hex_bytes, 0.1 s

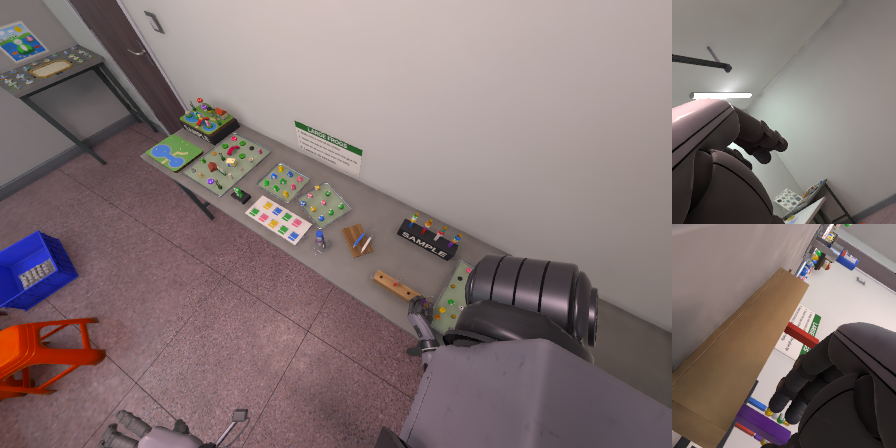R 342 899 168, 55 14 82, -83 1 55, 24, tips 14 27 125, 22 66 126, 5 66 126, -11 40 66, -27 38 59. L -378 599 -125, -77 61 20, 58 79 -19, 96, tips 15 12 123, 26 -105 124, 5 -106 125, -16 -106 122, -40 -102 103. Base. Camera 983, 0 87 50, 100 0 0

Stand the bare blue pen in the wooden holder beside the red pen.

72581677E7F7887809C6B80C81A8007FC7EE8008007E6800800800800800800800800800800800800800000800800800800800800800800800800800800800800800800800800
